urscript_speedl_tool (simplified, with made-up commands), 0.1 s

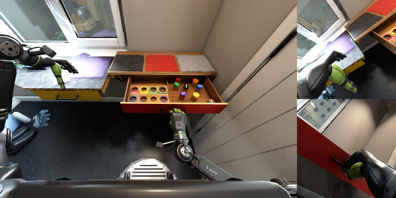R 135 505 314, 0 57 82, -1 -82 57, 0, tips 16 40 123, 21 51 125, 3 49 124, -12 52 122, -27 53 109. L -381 304 382, 0 100 0, 0 0 -100, 96, tips 15 12 123, 21 -106 124, 4 -106 125, -13 -107 122, -28 -104 102. Base. Head 0 50. Camera 543, 0 77 64, 100 0 0

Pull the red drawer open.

right: speedl(in_tool([0.000, -0.006, -0.018, 0.00, 0.00, 0.00]), a=5)
right: rq_move(255)
right: set_thumb([0.000, 0.000, 0.000])
right: set_index([0.000, 0.000, 0.000])
right: set_middle([0.000, 0.000, 0.000])
right: set_ring([0.000, 0.000, 0.000])
right: set_little([0.000, 0.000, 0.000])
left: speedl(in_tool([0.000, 0.000, 0.000, 0.00, 0.00, 0.00]), a=5)
left: rq_move(0)
left: set_thumb([0.000, 0.000, 0.000])
left: set_index([0.000, 0.000, 0.000])
left: set_middle([0.000, 0.000, 0.000])
left: set_ring([0.000, 0.000, 0.000])
left: set_little([0.000, 0.000, 0.000])
set_base([0.000, 0.000, 0.00])
set_head([0.00, 0.00])
